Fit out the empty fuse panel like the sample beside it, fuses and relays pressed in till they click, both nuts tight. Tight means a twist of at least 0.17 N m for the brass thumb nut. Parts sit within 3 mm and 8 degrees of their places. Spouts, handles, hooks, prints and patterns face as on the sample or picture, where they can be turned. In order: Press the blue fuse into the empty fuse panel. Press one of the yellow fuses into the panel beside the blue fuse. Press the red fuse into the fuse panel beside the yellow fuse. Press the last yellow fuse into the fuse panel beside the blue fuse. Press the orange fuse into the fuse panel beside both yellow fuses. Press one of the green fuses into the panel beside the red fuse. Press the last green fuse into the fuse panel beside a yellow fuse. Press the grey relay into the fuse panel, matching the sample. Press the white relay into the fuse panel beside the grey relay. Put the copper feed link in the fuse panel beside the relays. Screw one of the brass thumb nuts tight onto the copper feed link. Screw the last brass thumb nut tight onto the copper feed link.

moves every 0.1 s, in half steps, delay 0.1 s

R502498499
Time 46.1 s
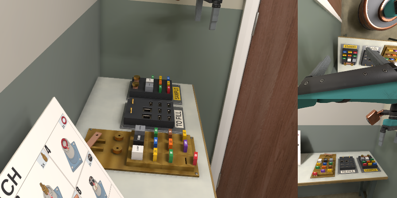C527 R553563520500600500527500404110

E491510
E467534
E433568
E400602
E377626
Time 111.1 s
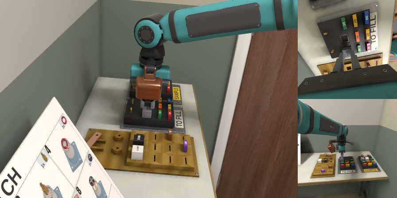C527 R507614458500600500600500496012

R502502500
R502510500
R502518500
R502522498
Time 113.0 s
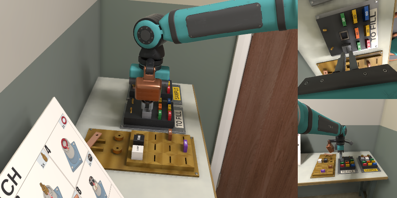C527 R506613454500600500600500495015

R486494372
R486496360
R486496357
R486498359498500500500
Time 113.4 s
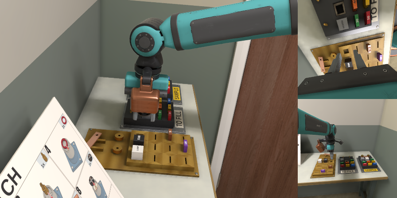C527 R504612434500600501600500495038

R486498368
R489498392
R492496422
R496496454
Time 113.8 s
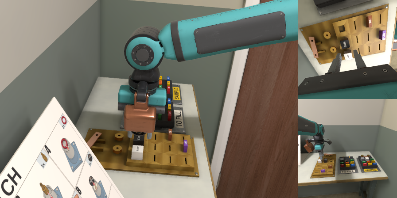C527 R501612414500600501600500495038

hold
hold
hold
R502498500
hold
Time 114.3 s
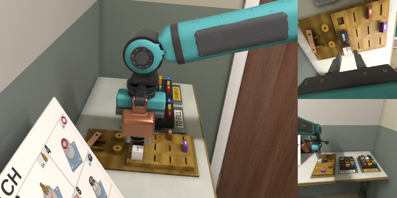C527 R501612410500600500600500495038

R502506500
R502520500
R502534500
R502542500
R502538500
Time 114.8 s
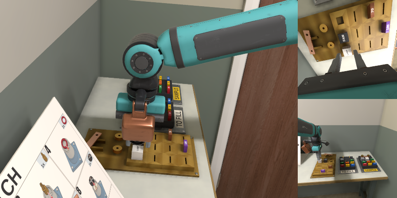C527 R501615410500600500600500495038

R502530500
R502518500
hold
hold
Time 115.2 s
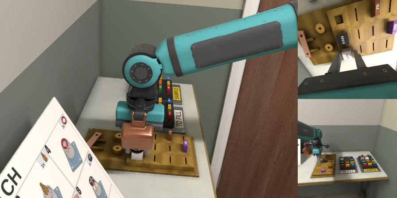C527 R501620410500600500600500495038

hold
R502498500500500500462
hold
hold
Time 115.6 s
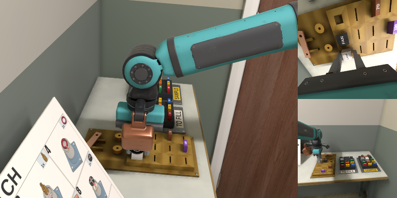C527 R501621410500600500600500495027

hold
R502486498
R502466498
R502442506
R505422522
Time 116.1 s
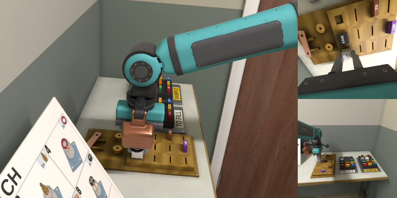C527 R501618410500600500600500495027

R506424552
R512446588
R515472617
R516490637
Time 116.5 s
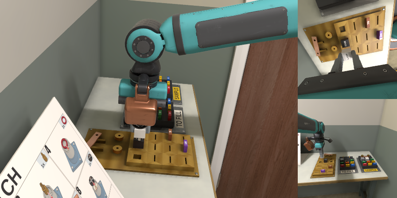C527 R502608418500600499600500496027

R519498647
R519500651
R519500651
R519498651
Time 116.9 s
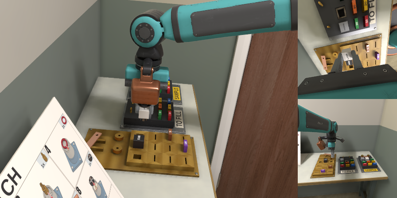C527 R504607441500600499600500495027

R518500639
R517506619
R512518588
R508530552
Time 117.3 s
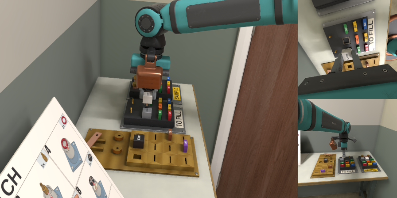C527 R507608463500600499600500495027

R505530524
R502522508
hold
hold
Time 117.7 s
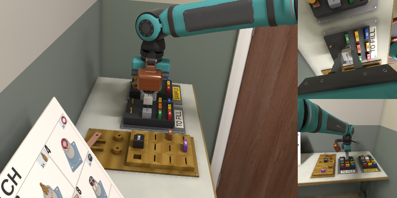C527 R507612468500600500600500495027

R502498498
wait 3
R502496498
hold
hold
R504508498
R504520498
R504528500
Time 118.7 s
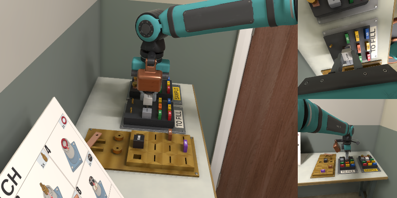C527 R507613468500600500600500495027

R502528500
R502524500
R502522498
R502522498
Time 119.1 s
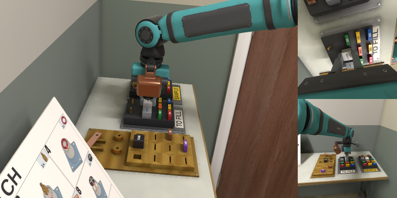C527 R507617468500600500600500495027

R502526498
R502528498
R502532498
hold
